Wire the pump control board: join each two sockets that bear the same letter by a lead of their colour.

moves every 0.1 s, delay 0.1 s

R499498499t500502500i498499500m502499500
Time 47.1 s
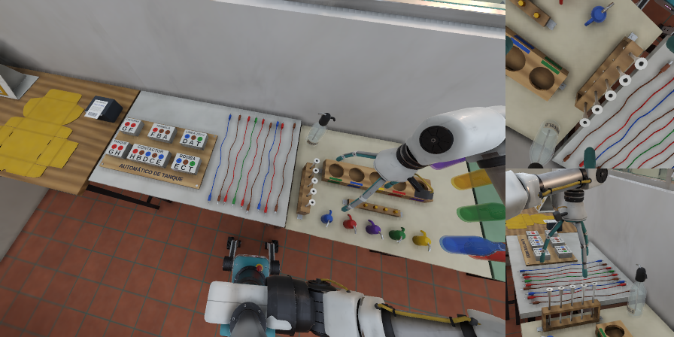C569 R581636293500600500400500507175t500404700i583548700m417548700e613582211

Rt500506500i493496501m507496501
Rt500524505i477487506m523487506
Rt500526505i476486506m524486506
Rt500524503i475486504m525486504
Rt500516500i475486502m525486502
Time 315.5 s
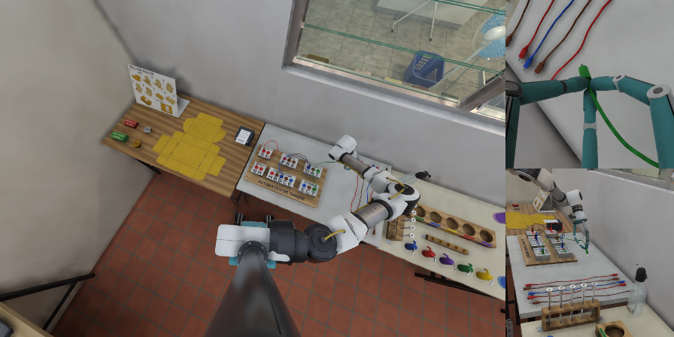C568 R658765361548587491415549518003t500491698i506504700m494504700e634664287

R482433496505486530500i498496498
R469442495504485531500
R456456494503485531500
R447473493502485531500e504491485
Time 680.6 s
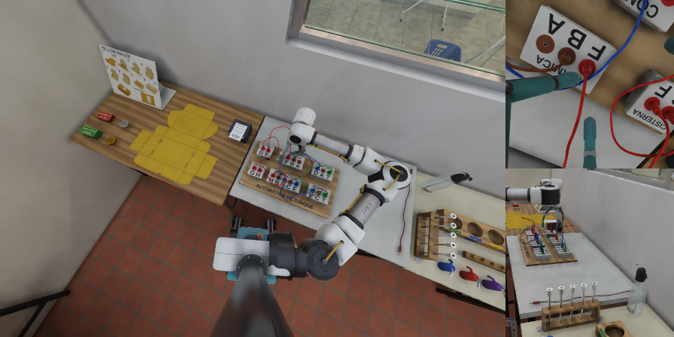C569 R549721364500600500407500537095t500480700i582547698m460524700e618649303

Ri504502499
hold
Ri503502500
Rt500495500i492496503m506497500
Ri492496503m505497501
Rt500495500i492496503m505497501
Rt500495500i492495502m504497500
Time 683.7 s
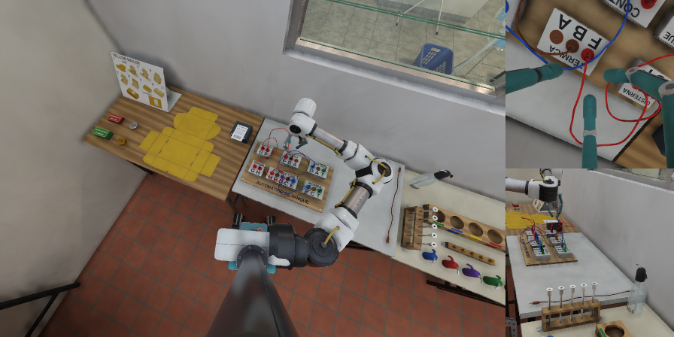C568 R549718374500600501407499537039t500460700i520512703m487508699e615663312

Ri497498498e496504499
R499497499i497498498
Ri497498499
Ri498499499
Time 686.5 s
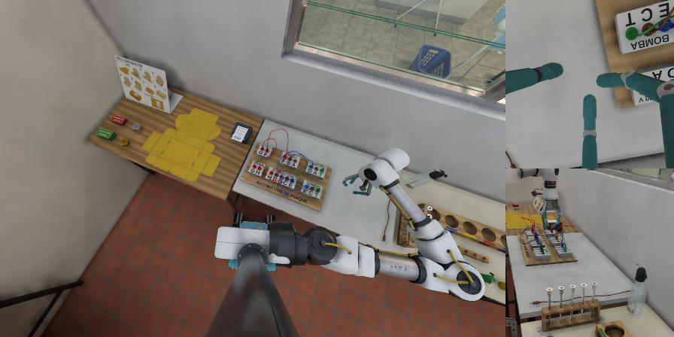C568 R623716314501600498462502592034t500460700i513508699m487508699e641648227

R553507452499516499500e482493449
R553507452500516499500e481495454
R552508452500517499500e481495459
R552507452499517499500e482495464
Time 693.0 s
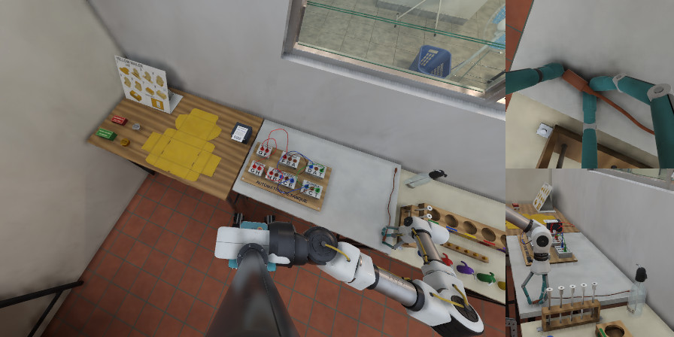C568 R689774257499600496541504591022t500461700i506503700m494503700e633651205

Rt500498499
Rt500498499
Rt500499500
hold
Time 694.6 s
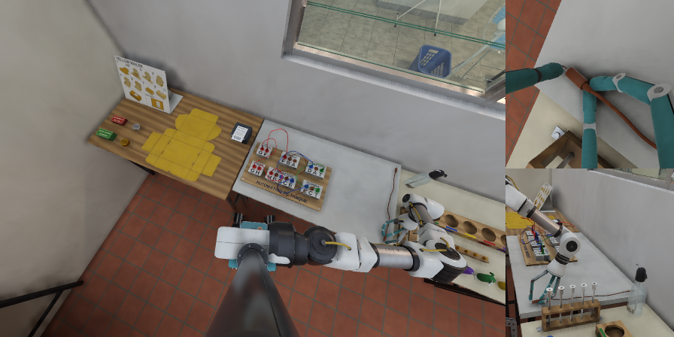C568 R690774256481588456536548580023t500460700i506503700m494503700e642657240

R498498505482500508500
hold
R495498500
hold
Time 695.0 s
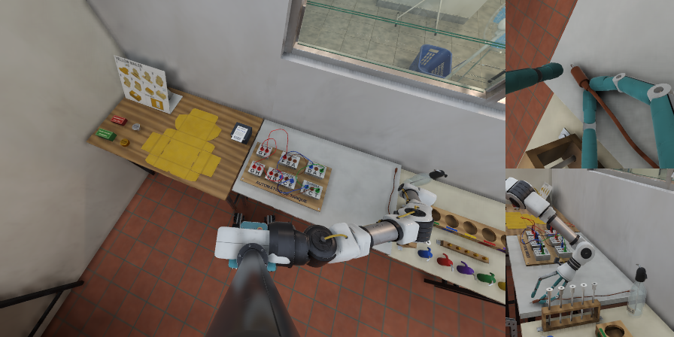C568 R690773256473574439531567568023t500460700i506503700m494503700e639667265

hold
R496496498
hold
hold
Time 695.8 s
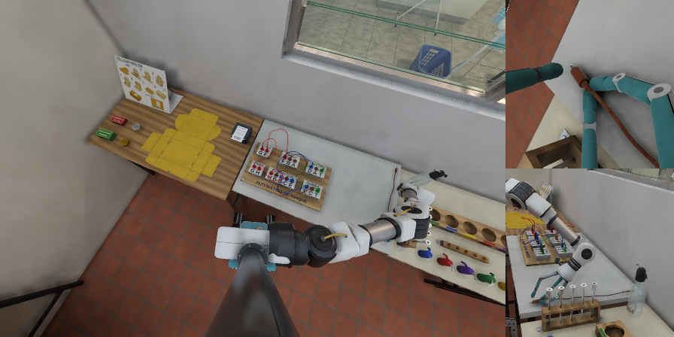C568 R690773257472573438530568567023t500460700i506503700m494503700e639667267

Rt500503501
Rt500503501
Rt500504501
Rt500505500
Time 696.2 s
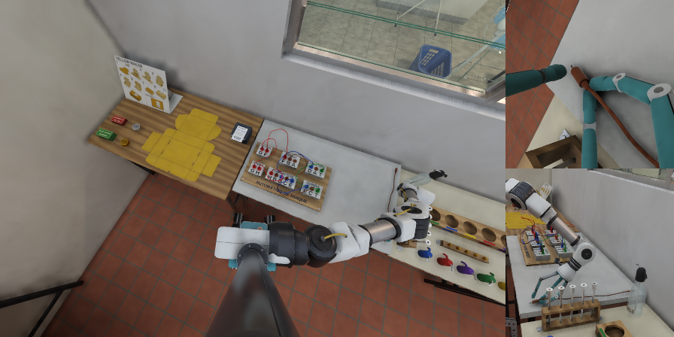C568 R690773257472573438530568567020t500465701i506503700m494503700e639667267

Rt500506500
Rt500506500
Rt500505500
Rt500506500
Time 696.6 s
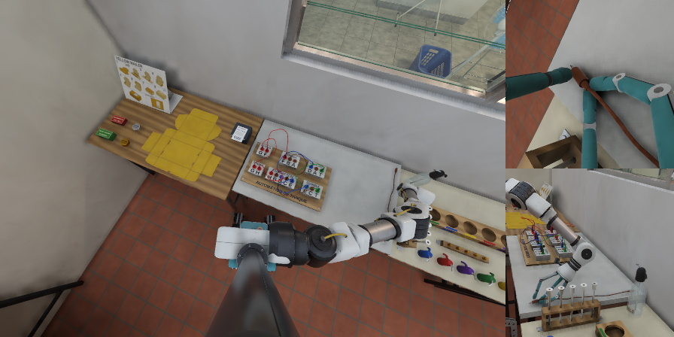C568 R690773257472573438530568567015t500472701i506503700m494503700e639667267

Rt500506500
Rt500506499
Rt500506499
Rt500506499
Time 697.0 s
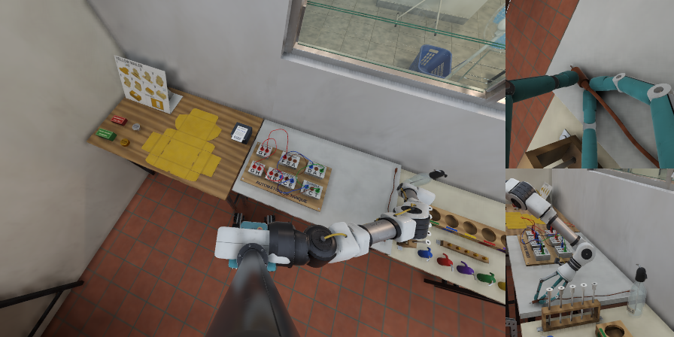C568 R690773257472573438530568567010t500480701i506503700m494503700e639667267

Rt500505500
Rt500505500m501499500
R495495497t500506499i499498500m502499500
Rt500508497i499497499m503498499
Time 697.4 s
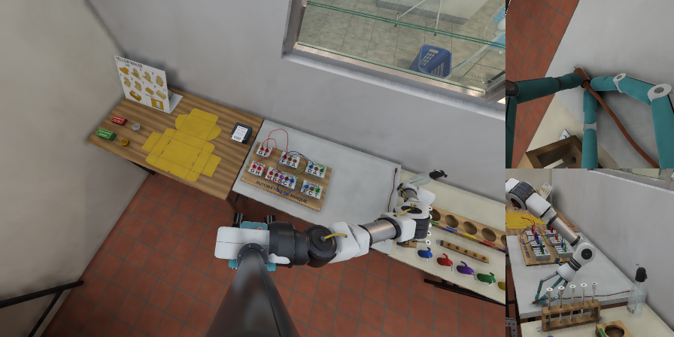C568 R690773257472573438530568567008t500484701i506504700m494504700e639667267

R495495497t500508497i498496498m504496498
Rt500508498i497495498m503495498
Ri496493498m503494498
R496496498
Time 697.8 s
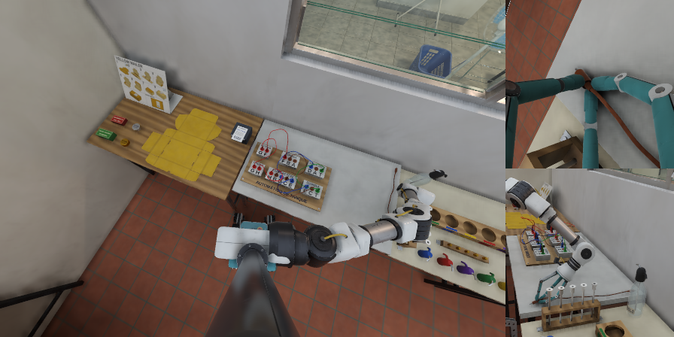C568 R689773256472573438530568567006t500487700i507504700m494505700e639666266

hold
R496495498
R496488498
R497477498
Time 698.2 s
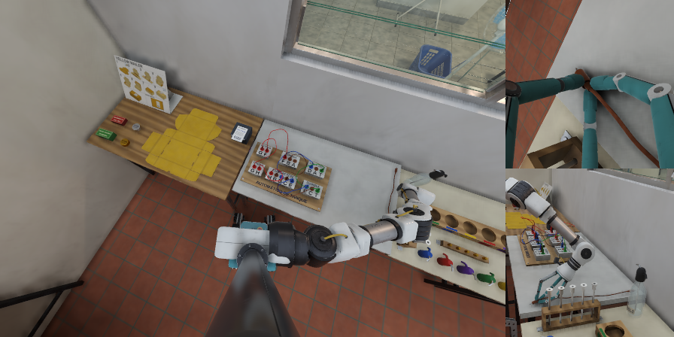C568 R689773256472573438530568567006t500486700i507503700m494504700e639666265

R497461498500500500500
R497450498
R496458498
hold
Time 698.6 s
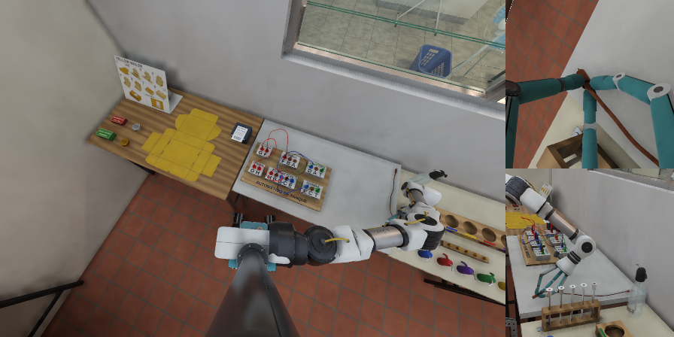C568 R689764256473574438530568567006t500486700i507503700m494504700e641660257

hold
hold
hold
hold
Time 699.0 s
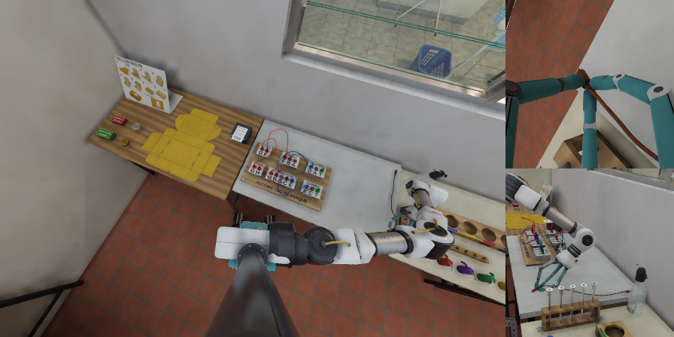C568 R689758256473574438530568567006t500486700i507503700m494504700e642658252

hold
hold
R498498499
hold
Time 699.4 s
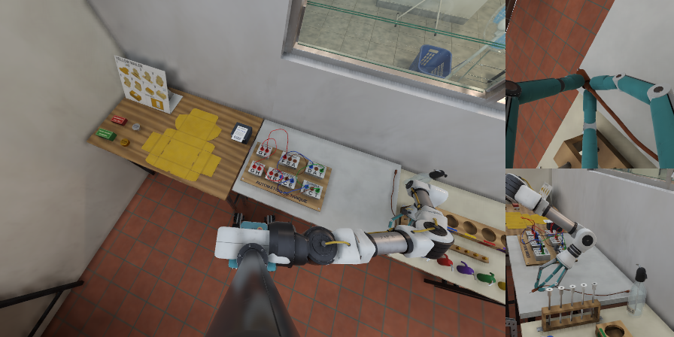C568 R689758256473573438530568567006t500486700i507503700m494504700e642658253

hold
hold
hold
R499484505506499497500
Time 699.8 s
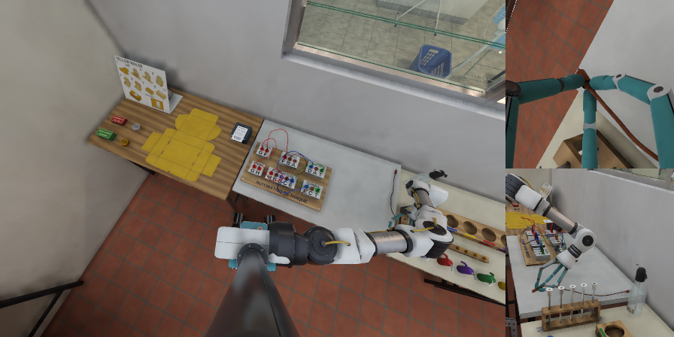C568 R689758256473573438530568567006t500486700i507503700m494504700e642659253

R501470512512498495500
R504454520520496492500
R505444525524494490500
R506438530525491490500
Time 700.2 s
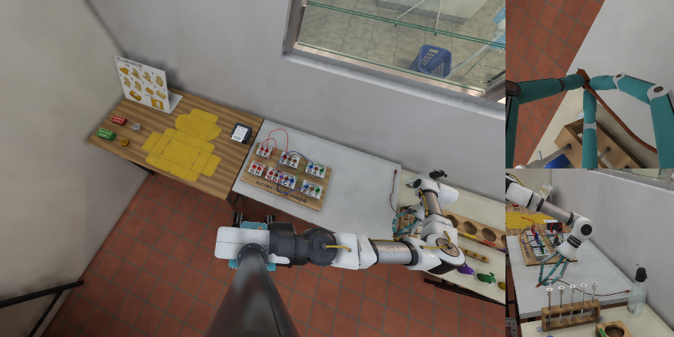C568 R691750262479583448532556577006t500486700i507503700m494504700e642656242

R506436534523490491500
R502439538519489494500
R497443543514488496500
R486451549511488498500
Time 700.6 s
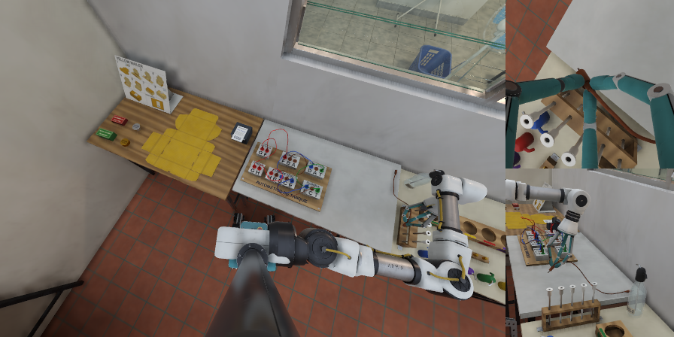C568 R694731275492595470526531591006t500486700i507503700m494504700e640655226

R477460553509488498500
R466471554509488499500
R458480554509488499500
R452488553509488499500
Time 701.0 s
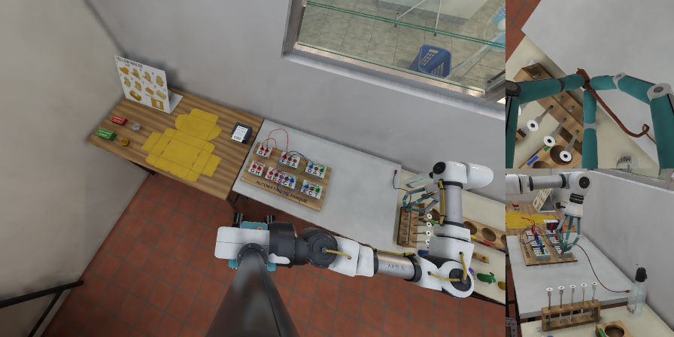C568 R687719293498598480513521597006t500486700i506503700m494504700e640654227

R450493552509488499500e501501511
R448497550509488500500e501501512
R448498550509488501500e501502514
R448498550509488501500
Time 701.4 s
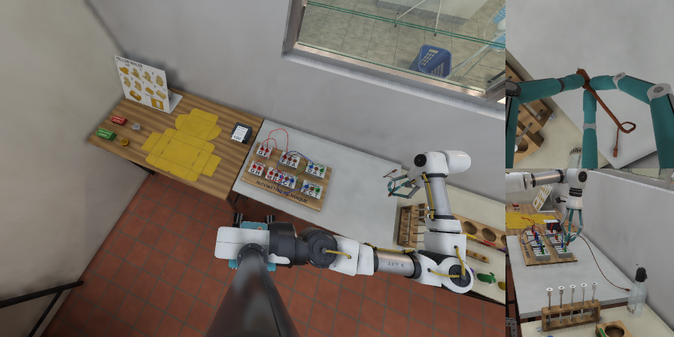C568 R671717311501599489500511599006t500486700i506503700m494504700e641654230

R448498550509488501500
R448498550509488501500
R448498549509488502500
R448498549509488502500
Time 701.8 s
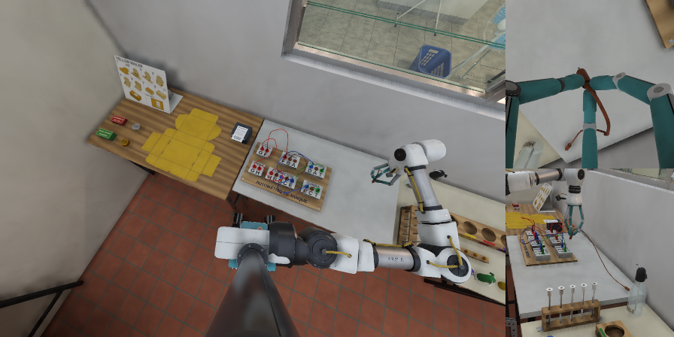C568 R654717328501600499486501599006t500486700i506503700m494504700e642654237

R449498550509488503500
R449498550509488503500
R449498550509488503500
R447499548509488503500
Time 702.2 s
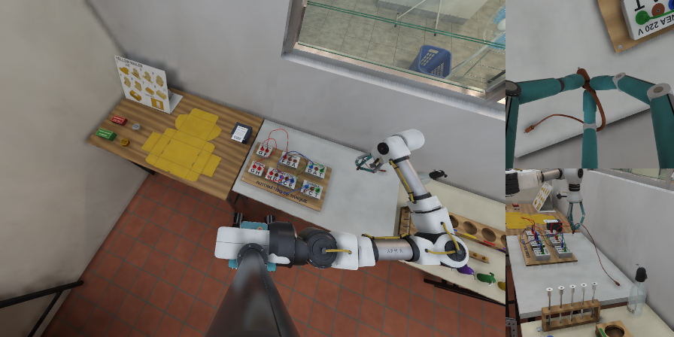C568 R638717345498600508473491596006t500486700i506503700m494504700e643652246

R445498545509488503500
R441498539509488503500
R437498532509488504500e497497524
R433498523509488504500
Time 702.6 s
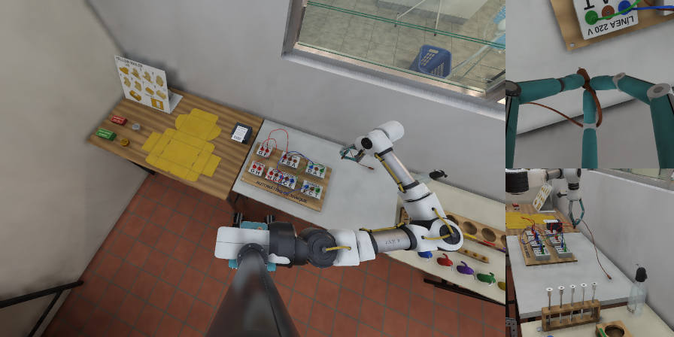C568 R619717360493598517460482590006t500486700i506503700m494504700e642651257

R430497514508488504500
R428498503508488505500
R428499495508488505500
R429501488507489505500
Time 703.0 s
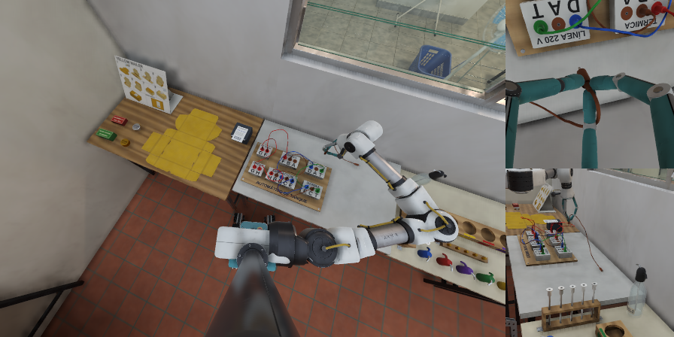C568 R596718366486596524450472582006t500486700i506503700m494503700e642651263

R430506485506490505500
R436519485504493504500
R445534487503495503500e498505512
R461550491e498507511
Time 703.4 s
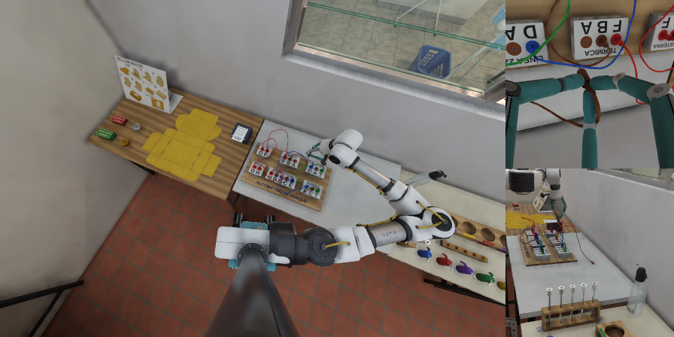C568 R574721362479593529443464574006t500486700i506503700m494503700e641653265

R476560495
R489564503
R495560512500500500500
R496544522
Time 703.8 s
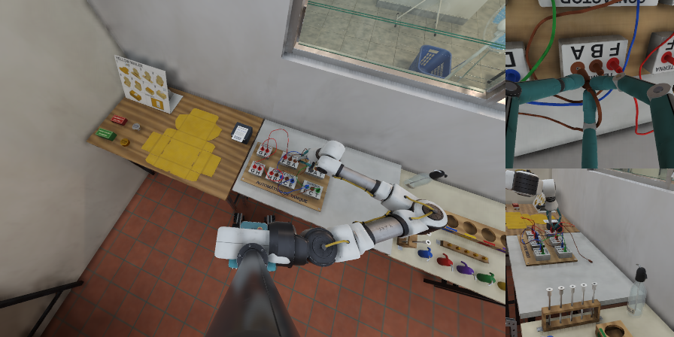C568 R567740361477593529443463573006t500486700i506503700m494503700e640655270

R496526528
R497511523
R498503513
hold
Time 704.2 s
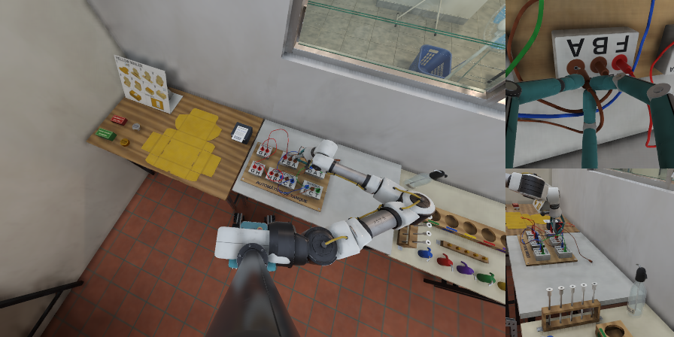C568 R566750369477593529442463573006t500486700i506503700m494503700e638659278

hold
hold
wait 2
R500499499
R501499500
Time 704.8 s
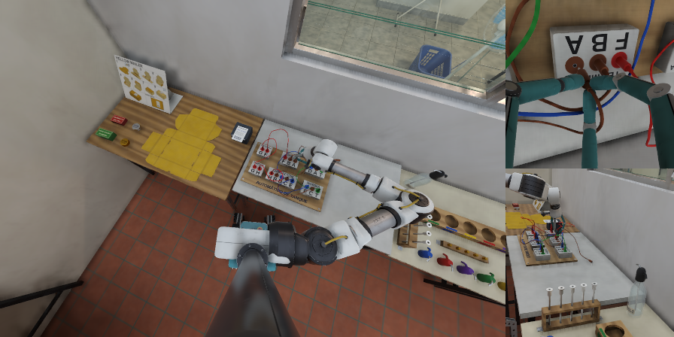C568 R566750370477593529442463573006t500486700i506503700m494503700e637659279

hold
hold
R499498499
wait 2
R498500499501500499500
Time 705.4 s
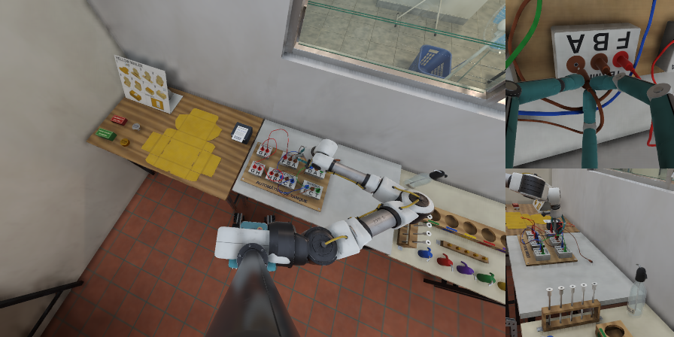C568 R566750370477593529442463573006t500486700i506503700m494503700e637659279

R498501498501500498500
R498502498501500498500
R498503498501500498500
R498503499501500498500
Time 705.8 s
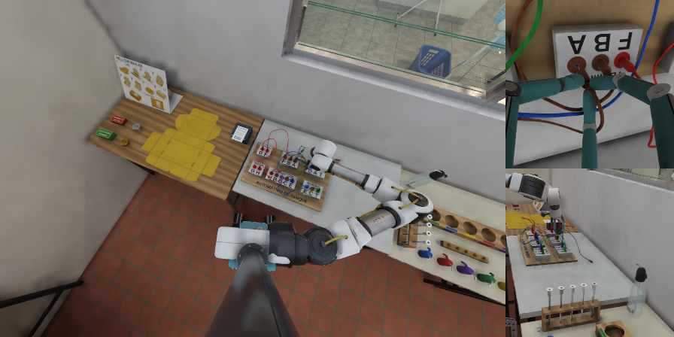C568 R566751370479593530442464573006t500486700i506503700m494503700e637659279

R498504499
R498504500
R499503500
R499503501
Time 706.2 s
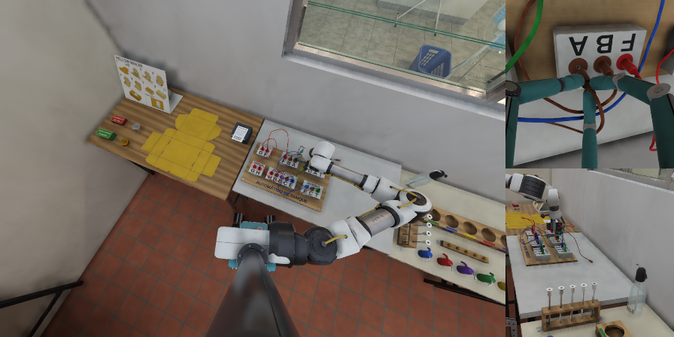C568 R566753370480593530441464572006t500486700i506503700m494503700e637660280

R499502501
R499502500
R499502499
hold
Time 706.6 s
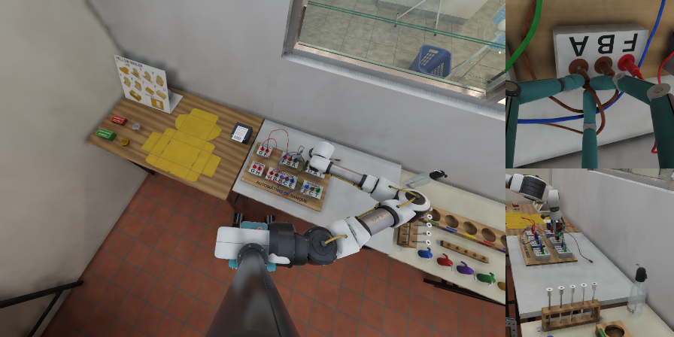C568 R566754370480593530441464572006t500486700i506503700m494504700e637661280

hold
hold
hold
R498499500495500497500
R497497501489500493500
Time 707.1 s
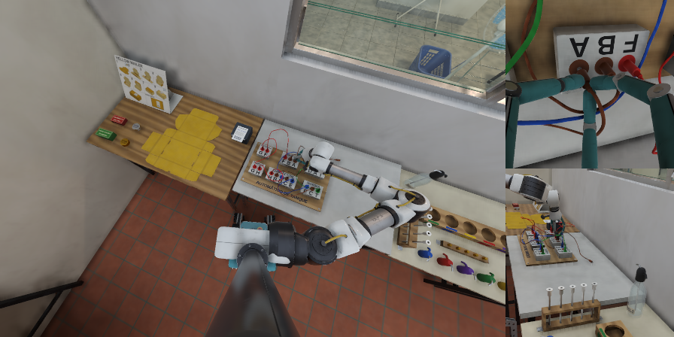C568 R566754370480593530441464573006t500487700i506503700m494504700e637661281

R496497503485500491500e484490538
R495497503484500490500
R496497502485501490500
R497497502486501490500
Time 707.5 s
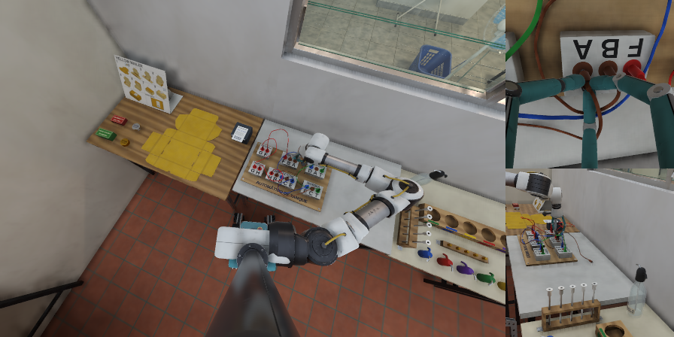C568 R566754370489598516439481577005t500487700i506503700m494503700e632658290

R497498502488500491500
R497498502490500493500
R498498500493500495500
hold
